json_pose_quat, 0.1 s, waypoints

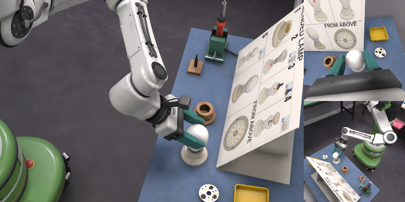R 733 88 112, 72 19 -67, 26 -97 0, 56. Camera 823 -537 1126, -19 55 -82, 95 32 0
{"arm": {"position": [0.733, 0.088, 0.112], "rotation": [0.051, -0.906, -0.121, -0.402], "gripper": 0.056}}

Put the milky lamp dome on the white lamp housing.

{"arm": {"position": [0.732, 0.088, 0.107], "gripper": 0.053}}
